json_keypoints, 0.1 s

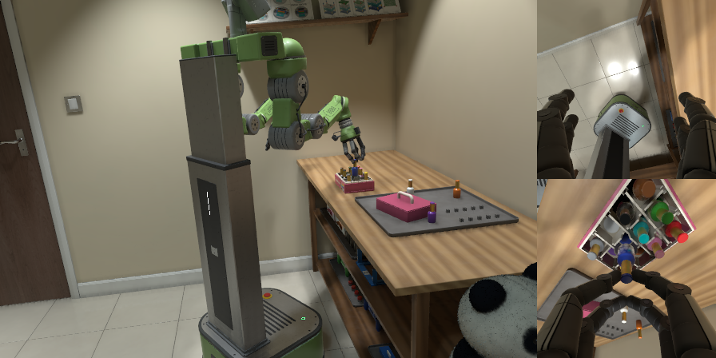R 517 -132 137, 7 -34 -94, 98 20 0, 9, tips 18 -12 147, 18 13 147, -18 6 144, -18 -7 144. L 474 343 146, 0 0 -100, 62 -79 0, 126, tips 18 74 147, 18 -74 147, -18 -74 147, -18 74 147. Base. Camera -867 -1296 581, 58 77 -27, 78 -62 -8
{"right": {"points": [508.9, -91.1, 250.0, 502.6, -134.7, 137.4, 531.4, -128.7, 137.3], "thumb": [18.4, -12.3, 146.9], "index": [18.4, 13.1, 147.0], "middle": [-18.4, 5.8, 143.8], "ring": [-18.4, -6.8, 144.1]}, "left": {"points": [473.4, 342.6, 266.4, 518.8, 285.2, 146.5, 428.3, 399.9, 146.3], "thumb": [18.4, 74.0, 146.6], "index": [18.4, -74.1, 146.5], "middle": [-18.4, -74.1, 146.5], "ring": [-18.4, 74.1, 146.5]}, "base": [0.0, 0.0, 0.000]}

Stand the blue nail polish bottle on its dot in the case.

{"right": {"points": [508.2, -91.0, 219.9, 506.7, -133.5, 107.2, 526.2, -129.4, 107.2], "thumb": [18.4, -3.2, 142.9], "index": [16.4, -0.9, 141.0], "middle": [-18.4, 1.6, 142.0], "ring": [-18.4, -1.8, 142.1]}, "left": {"points": [473.6, 342.6, 266.3, 519.0, 285.3, 146.3, 428.5, 400.1, 146.3]}, "base": [-0.1, -0.2, 0.000]}
